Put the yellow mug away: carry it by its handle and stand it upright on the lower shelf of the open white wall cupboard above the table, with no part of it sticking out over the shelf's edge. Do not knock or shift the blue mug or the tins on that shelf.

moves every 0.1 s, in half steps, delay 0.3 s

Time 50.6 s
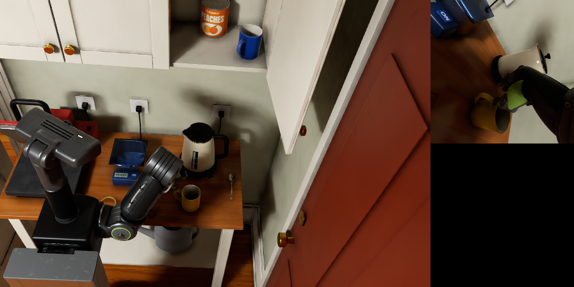C549 R482832487533595498513498599027t516528614i526572614m507572614r488546564l474544558e479723422

R477494552534508521500
R482496539535506523500
R491500527535506523500
R496502517534506521500
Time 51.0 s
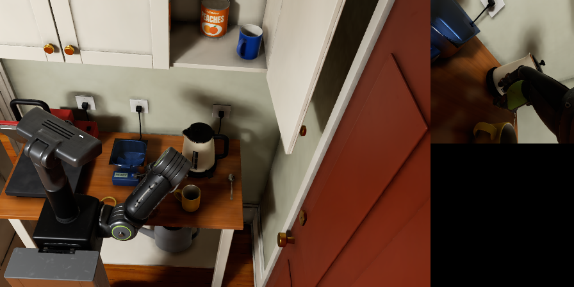C549 R477831499523597513520483596027t516528614i526572614m507572614r488546564l474544558e484728426

R495504511534504521500
R492502506534504521500
R491500504534506521500e532554485
R492500498534508521500e519542497
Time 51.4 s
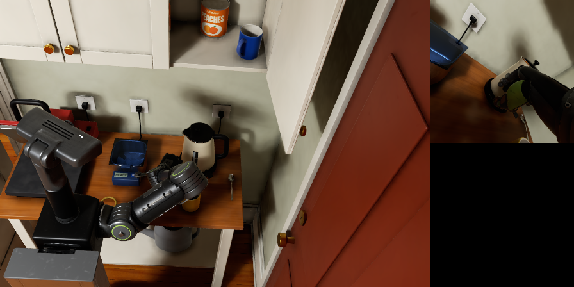C549 R475831505508594534528465589027t516528614i526572614m507572614r488546564l474544558e497740424

R493500494534508521500e514538501
R492498492534508521500e514538501
R491496487532510522500e515542499
R492496484532510522500e516550494
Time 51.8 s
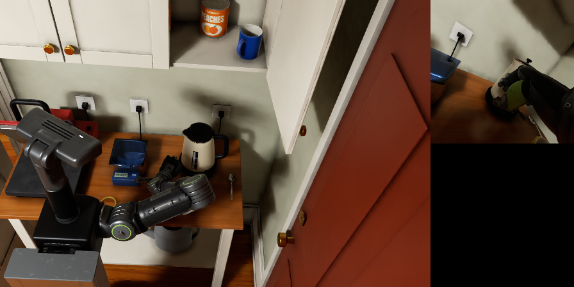C549 R473831506497584555538450578027t516528614i526572614m507572614r488546564l474544558e504751421

R490496481532512522500
R489496477531512524500
R488494474529512524500
R489496470529512524500
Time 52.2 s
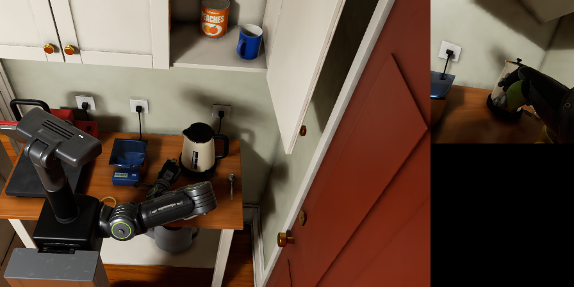C549 R472830504489569572551442563027t516528614i526572614m507572614r488546564l474544558e507760421

R492496467529516526500
R493496463527518525500
R492496459527518525500
R488498456525518525500
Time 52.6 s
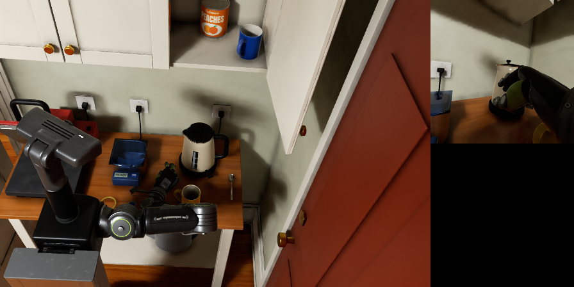C549 R470829499486551585567441546027t516528614i526572614m507572614r488546564l474544558e511776413

R489502454525520525500
R491502452523522524500
R492504449520524526500
R495506447516524527500
